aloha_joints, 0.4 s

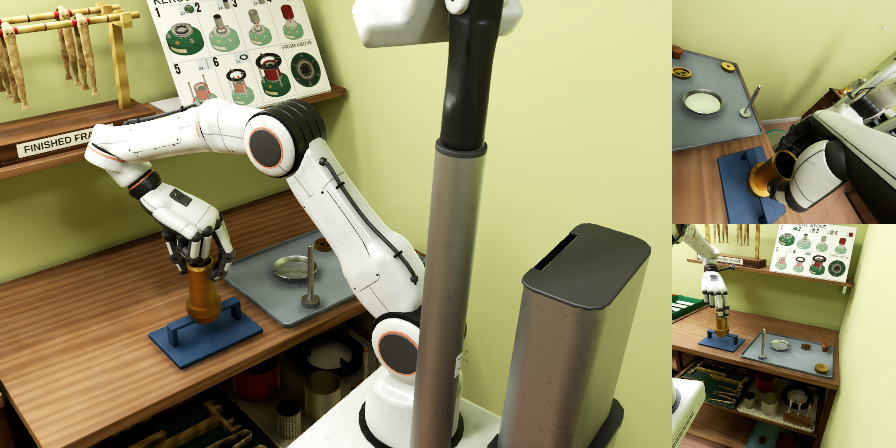R joints -6 37 74 -63 131 110, 592 -24 172, -1 -2 -100, -87 -49 1, 44, tips 23 35 176, 35 100 178, 9 100 178, -14 60 80, -31 60 72. Torso joints 471. Base. Camera -371 759 923, 54 -69 -47, -78 -62 2
[-0.099, 0.643, 1.292, -1.092, 2.283, 1.924, 0.32, 0.023, 0.035, 0.176, 0.035, 0.100, 0.178, 0.009, 0.100, 0.178, -0.014, 0.060, 0.080, -0.031, 0.060, 0.072, 0.471, 0.000, 0.000, 0.000]

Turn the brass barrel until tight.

[0.047, 0.727, 1.153, -0.851, 2.462, 2.339, 0.21, 0.023, 0.055, 0.172, 0.033, 0.088, 0.176, 0.009, 0.091, 0.175, -0.014, 0.060, 0.080, -0.030, 0.059, 0.073, 0.472, 0.000, 0.000, 0.000]
